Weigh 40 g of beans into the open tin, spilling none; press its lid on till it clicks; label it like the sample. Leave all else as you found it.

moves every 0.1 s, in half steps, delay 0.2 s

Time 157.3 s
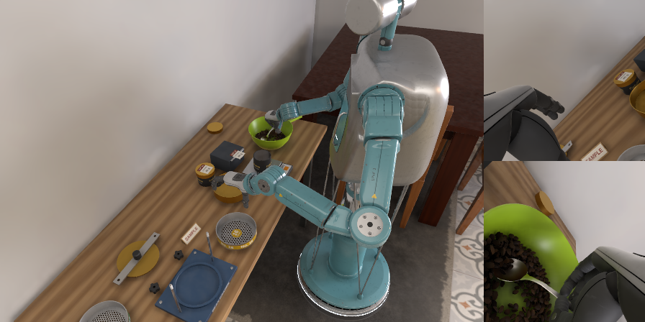C541 R521754601512594531430486570000t518537606i519555609m506535589e601708590 L475711449475595516580530448096t515512623i521394624m504394625e564677384

R507490504481500525500m500500501e541488525
R505484505481500523500i500498499
R508480506479500526500
R511472510480500528500
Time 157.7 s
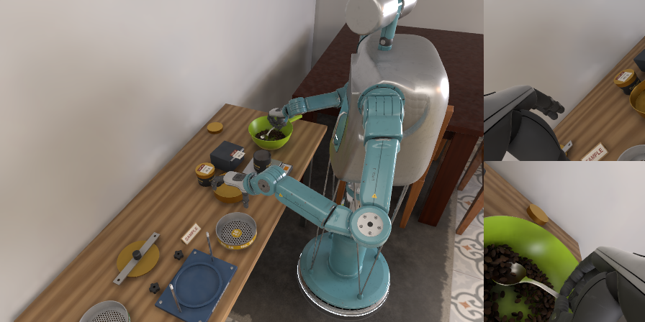C541 R522753602490598515434483573000t518537606i519555609m506535590e614705596 L475711448475595516580530448096t515512623i521394624m504394625e564677384

R515466513479500526500
R520464516479500526500
R525466519481500525500
R526468521483500523500
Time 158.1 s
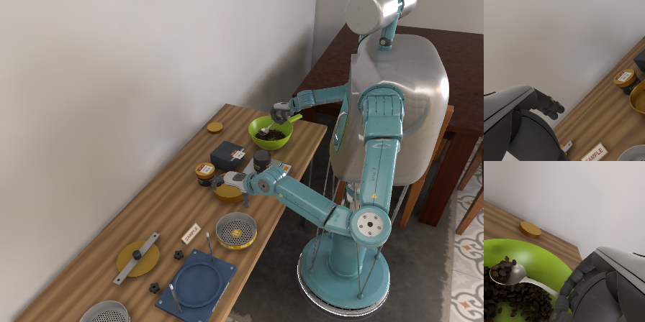C541 R524747604473596502437481576000t518537606i519555609m506535590e623702600 L475711449475595516580530448096t515512623i521394624m504394625e564677384

R523474517486500518500
R517484512489500513500
R508492506
R503498503499500502500
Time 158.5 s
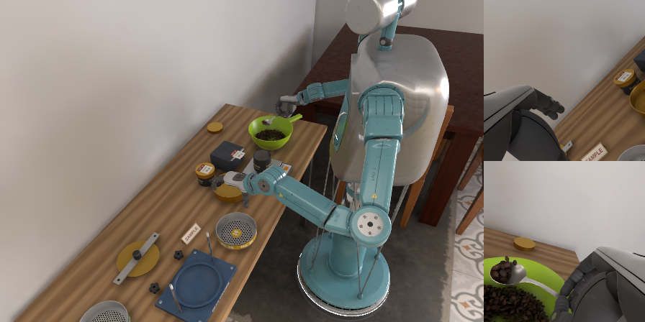C541 R529740607458590490440481578000t518537606i519555609m506535590e636695604 L475711449475595516580530448096t515512623i521394624m504394625e564676384

hold
hold
R500500500
hold
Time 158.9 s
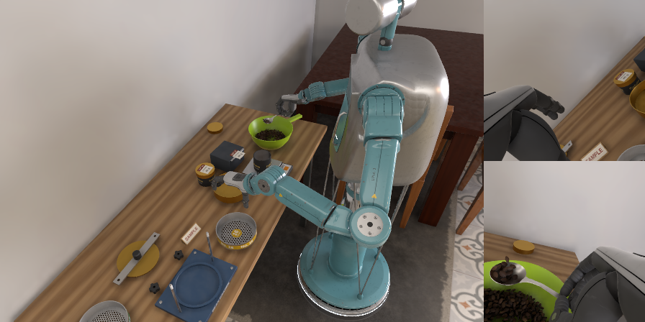C541 R529740607457590489440481578000t518537606i519555609m506535590e637695604 L475711449475595516580530448096t515512623i521394624m504394625e564677384

hold
R499496506512494489500
R497490513523486474500e464480546
R490486519539478458500e436474559
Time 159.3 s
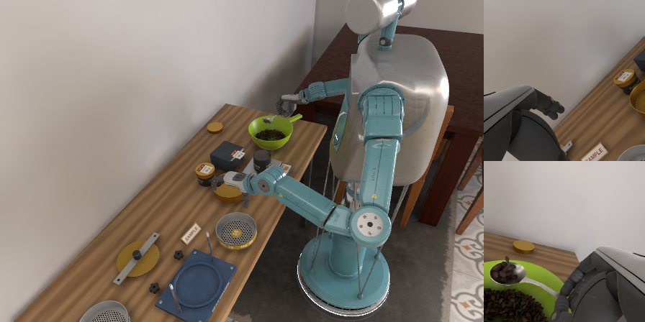C541 R529740608460591491439480576000t518537606i519555609m506535590e636694606 L475711448475595516580530448096t515512623i521394624m504394625e564677384

R486486520553472448500e418482551
R483492514563468446500
R483502506565468447500
R483514498556474458500
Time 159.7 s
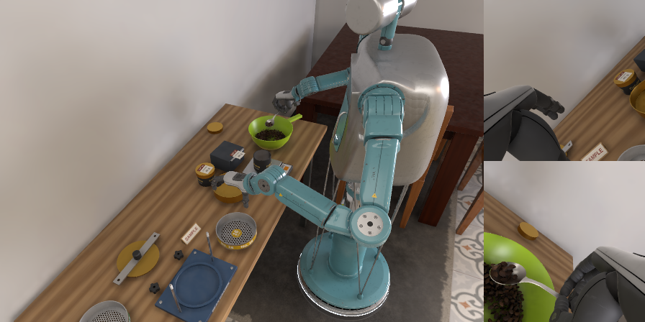C541 R528738613493597522419482555000t518537606i519555609m506535590e620691615 L475711449475595516580530448096t515512623i521394624m504394625e564677384

R486528493542482471500
R492540492523490484500
R496544491509496494500
R496540491
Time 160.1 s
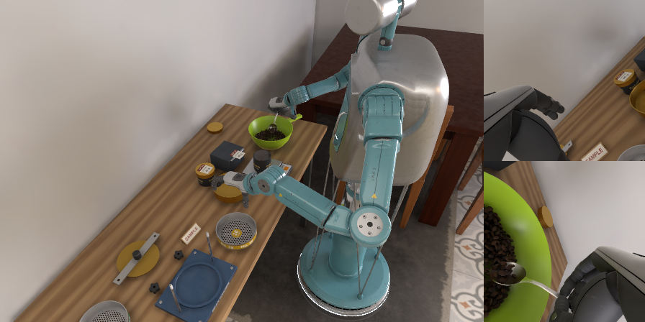C541 R526743613510585551408488538000t518537606i519555609m506535590e609696611 L475711448475595516580530448096t515512623i521394624m504394625e564677384

R493534489
R487524479497500503500
R480516468493500504500
R477508464491500506500
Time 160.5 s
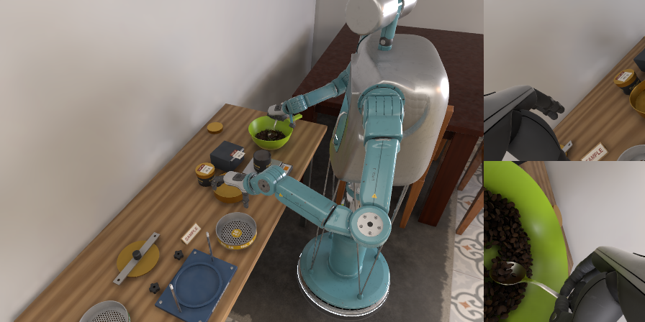C541 R524750611510585552408488538000t518537606i519555609m506535590e608698608 L475711449475595516580530448096t515512623i521394624m504394625e564676384

R479506466491500506500
R486510475484500510500e497502497
R492514485475500514500
R500514498470500520500
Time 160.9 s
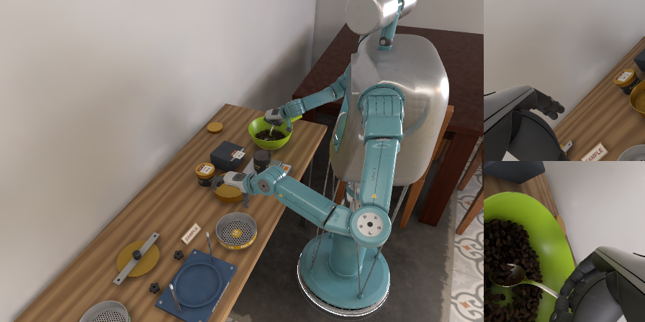C541 R519752603505589545409486539000t518537606i519555609m506535590e605701604 L475711448475595516580530448096t515512623i521394624m504394625e564676384

R503512505466500523500
R506506507468500520500
R506498507471500517500
R504490507473500517500m500500501
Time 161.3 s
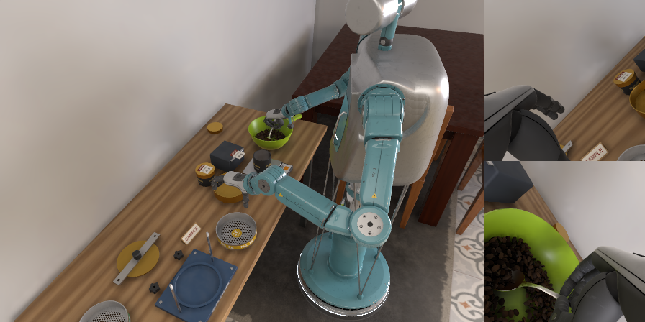C541 R519755603491597523411482543000t518537606i519555609m506535590e613699608 L475711449475595516580530448096t515512623i521394624m504394625e564676384

R504484507473500517500
R507478511473500517500
R507472513471500517500m500499501
R511466518471500517500
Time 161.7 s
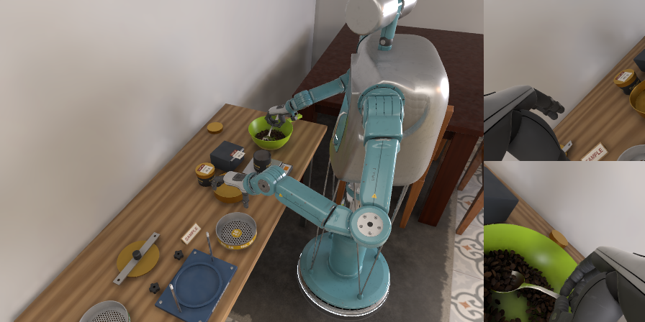C541 R520752604479598504414480546000t518537606i519555609m506535591e620694613 L475711448475595516580530448096t515512623i521394624m504394625e564676384

R514462523471500517500
R517464527473500517500
R517468529475500516500
R514476525481500513500
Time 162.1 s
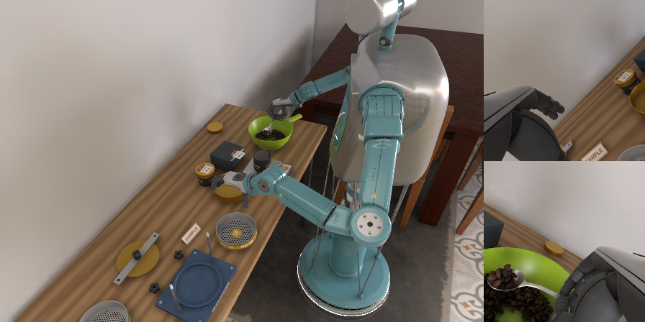C541 R522744608466593484417479551000t518537606i519555609m506534592e627685619 L475711449475595516580530448096t515512623i521394624m504394625e564676384

R511484518486500510500
R506492509
R503498503
hold
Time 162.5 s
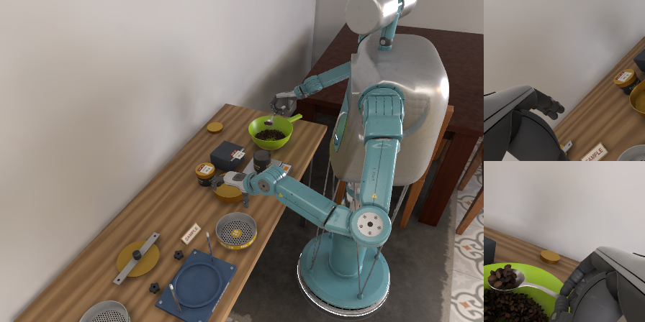C541 R524740611460588474418478553000t518537606i519555609m506534592e632680621 L475711449475595516580530448096t515512623i521394624m504394625e564676384

hold
hold
hold
R500484498511500502500e502498501
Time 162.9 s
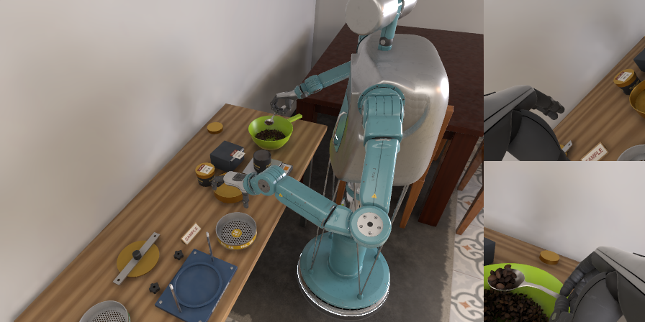C541 R524740611460588474418478553000t518537606i519555609m506534592e632680621 L475711449475595516580530448096t515512623i521394624m504394625e564676384

R497468497520500505500
R499472496525500517500
R503488497521498528500
R504504501502498533500
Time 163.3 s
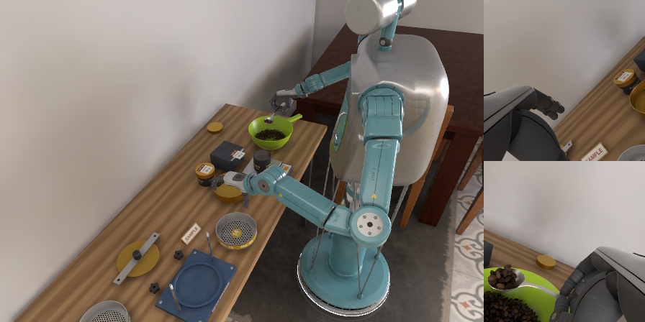C541 R524735611455588484420467550000t518537606i519555609m506534592e635682619 L475711449475595516580530448096t515512623i521394624m504394625e564677384

R503516505478496528500
R499520506461496509500
R497514503455496486500
R494502501462498464500
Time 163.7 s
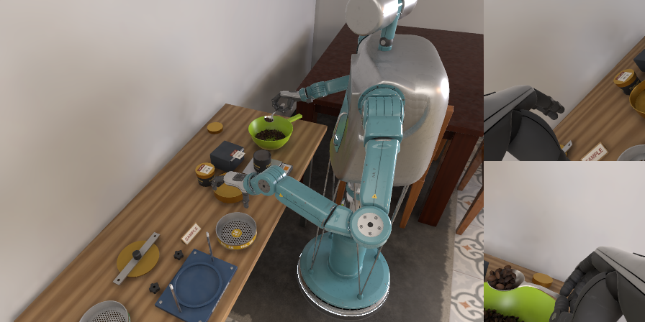C541 R524737611441577478425457551000t518537606i519555609m506534592e640690609 L475711448475595516580530448096t515512623i521394624m504394625e564677384

R494494501476498450500
R495486503498498449500
R499480504518498456500
R504482499532496480500e471472515
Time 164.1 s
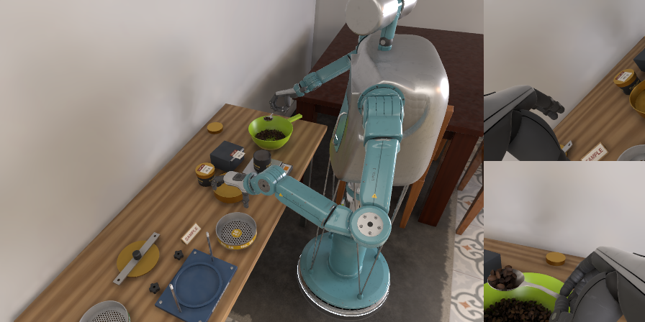C541 R523737611466585459417494556000t518537606i519555609m506534592e624668631 L475711449475595516580530448096t515512623i521394624m504394625e564677384

R503490495534496506500e505510495
R501506498517498527500
R504522499494500536500
R507528502484500529500
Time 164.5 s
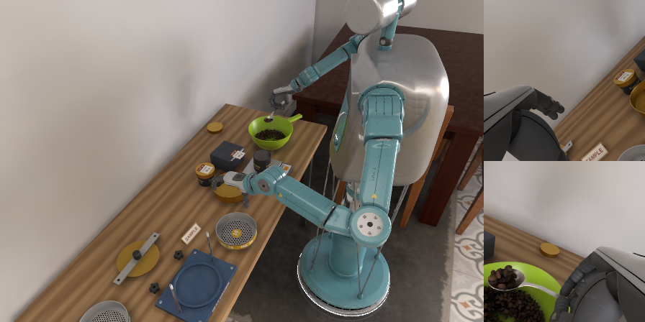C541 R524735611467591476417484553000t518537606i519555609m506534592e624667631 L475711448475595516580530448096t515512623i521394624m504394625e564676384

R507522502483500516500
R500510502
hold
hold
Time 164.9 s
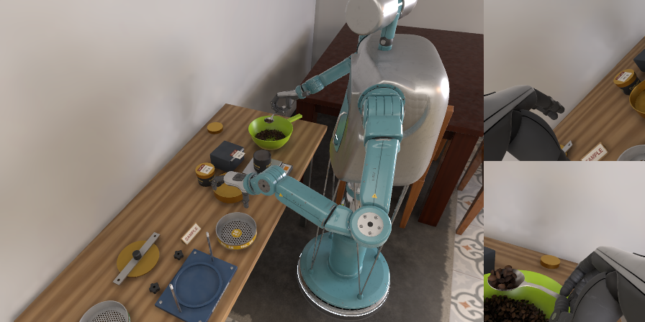C541 R524739611454583468420477555000t518537606i519555609m506534592e630675625 L475711449475595516580530448096t515512623i521394624m504394625e564676384

hold
hold
hold
hold
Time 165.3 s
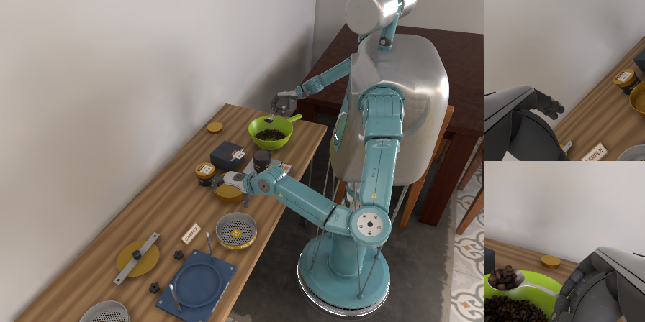C541 R524739611454583468420477555000t518537606i519555609m506534592e630675625 L475711449475595516580530448096t515512623i521394624m504394625e564676384

R497496486498498500500
R491492471498494500500
R484488452498490500500
R477488431498488500500
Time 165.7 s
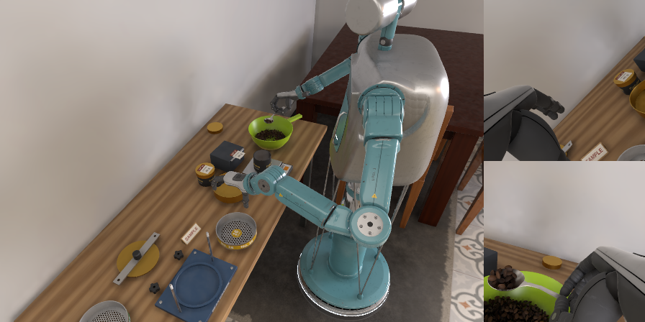C541 R523738608455583466419477554000t518537606i519555609m506534592e629675625 L475711449475595516580530448096t515512623i521394624m504394625e564676384

R470492409498486500500
R465498389498482500500
R463506381498480500500e445544476
R464514385498482499500e443548470
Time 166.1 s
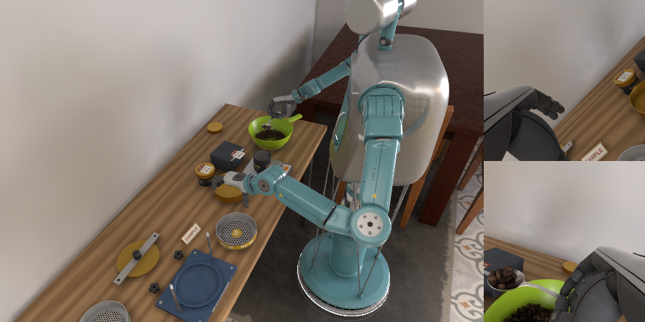C541 R517737590458582461414478545000t518537606i519555609m506534592e622681623 L475711449475595516580530448096t515512623i521394624m504394625e564676384

R470518402498484499500e451546467
R476520419498486500500e461538468
R482518445498490500500
R490514465498494500500
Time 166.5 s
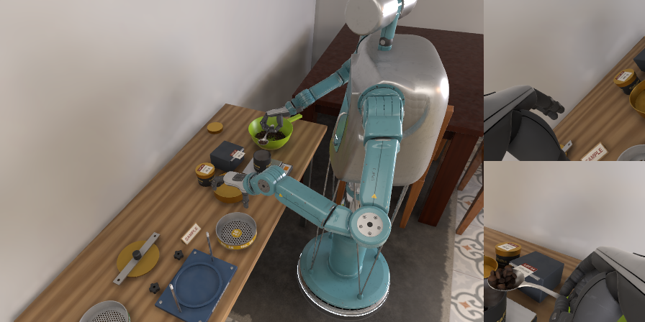C541 R510741568464582455409478534000t518537606i519555609m506534592e611691617 L475711448475595516580530448096t515512623i521394624m504394625e564677384

R496508484
hold
hold
hold
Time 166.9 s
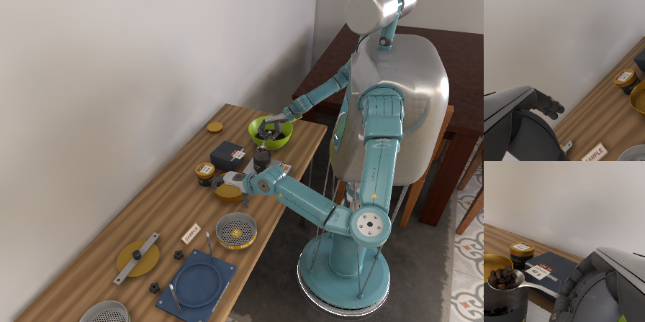C541 R509743563465581454408479532000t518537606i519555609m506534592e609693614 L475711449475595516580530448096t515512623i521394624m504394625e564676384

R497492503516496500500
R495484503535494500500
R493474498556492503500
R492468492573490503500
R493464481579488503500e447514476
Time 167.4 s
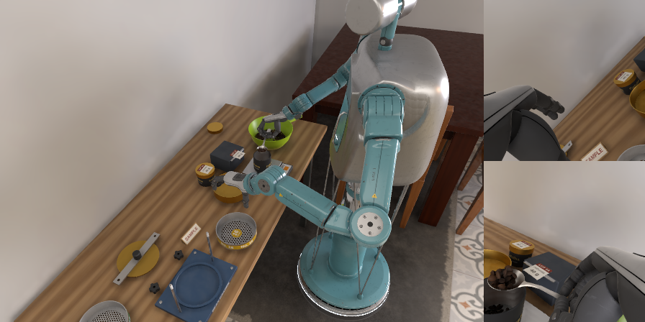C541 R508741564466588468407474525000t518537606i519555609m506534592e605693615 L475711449475595516580530448096t515512623i521394624m504394625e564676384

R496466474578488506500e444520464
R498470466574490509500e449526453
R500476459572492507500e453528443
R501480454568492508500e456526439
